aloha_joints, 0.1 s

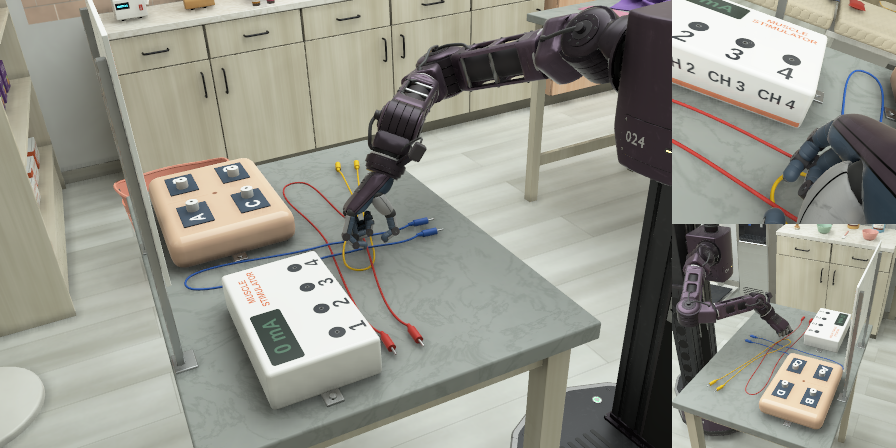R joints 38 70 -48 122 54 -60 72, 457 -219 37, -2 40 -92, 97 -21 -12, 13, tips 14 21 91, 15 57 91, 5 36 62, -8 34 56, -18 33 50. Torso joints 585. Base. Camera 879 560 582, -36 -79 -49, -89 46 -9
[0.669, 1.223, -0.841, 2.134, 0.944, -1.041, 1.253, 0.16, 0.014, 0.021, 0.091, 0.015, 0.057, 0.091, 0.005, 0.036, 0.062, -0.008, 0.034, 0.056, -0.018, 0.033, 0.050, 0.585, 0.000, 0.000, 0.000]

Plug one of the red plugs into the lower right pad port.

[0.777, 1.020, -0.992, 2.161, 0.744, -1.098, 1.432, 0.16, 0.014, 0.021, 0.091, 0.015, 0.057, 0.091, 0.005, 0.036, 0.062, -0.009, 0.034, 0.056, -0.017, 0.033, 0.050, 0.585, 0.000, 0.000, 0.000]
